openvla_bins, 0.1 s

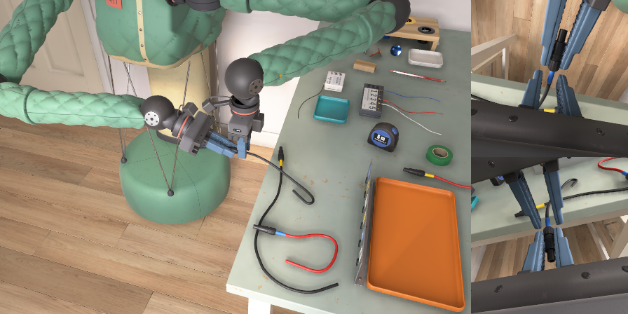R -11 -19 1070, 89 45 5, -29 66 -69, 14. L 21 -19 1055, 1 73 68, 29 -65 70, 22. Camera 761, -1 -73 -69

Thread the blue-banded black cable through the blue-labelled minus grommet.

128 128 128 128 128 128 0 135 128 119 129 129 132 51
